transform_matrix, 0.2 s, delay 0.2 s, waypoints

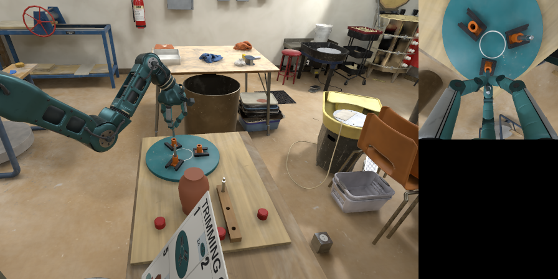R 569 104 128, -1 0 -100, -95 31 1, 5, tips 0 -10 152, 8 5 152, -11 6 152. Base. Camera 147 -601 608, 54 63 -56, 77 -63 3
matrix: -0.309 -0.951 -0.010 0.569 -0.951 0.309 -0.002 0.104 0.005 0.009 -1.000 0.128; gripper: 0.005; thumb: 0.000 -0.010 0.152; index: 0.008 0.005 0.152; middle: -0.011 0.006 0.152
base: 0.000 0.000 0.000

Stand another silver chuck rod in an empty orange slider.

matrix: -0.310 -0.951 -0.007 0.568 -0.951 0.310 0.002 0.103 0.000 0.007 -1.000 0.126; gripper: 0.000; thumb: 0.000 0.000 0.146; index: -0.006 -0.004 0.143; middle: 0.002 -0.001 0.144
